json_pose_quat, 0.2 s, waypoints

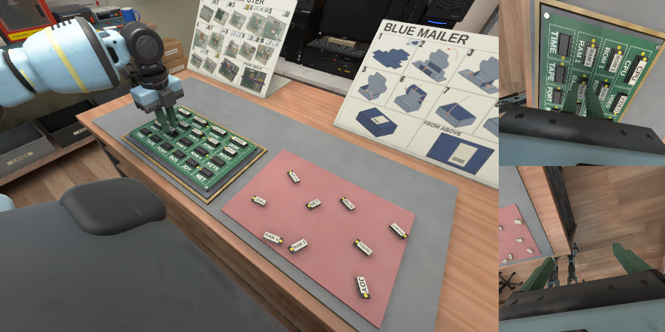R 436 -317 283, 0 0 -100, 0 -100 0, 110. L 429 536 57, 0 0 -100, 100 1 0, 15. Base. Head 39 46. Camera 189 51 412, 53 44 -73, 63 -77 0
{"right": {"position": [0.436, -0.317, 0.283], "rotation": [0.000, 1.000, 0.000, 0.000], "gripper": 0.110}, "left": {"position": [0.429, 0.536, 0.057], "rotation": [0.000, -0.704, -0.710, -0.001], "gripper": 0.015}, "base": [0.000, 0.000, 0.000], "head": [0.686, 0.811]}

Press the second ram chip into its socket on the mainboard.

{"left": {"position": [0.429, 0.534, 0.052], "gripper": 0.008}, "head": [0.684, 0.811]}
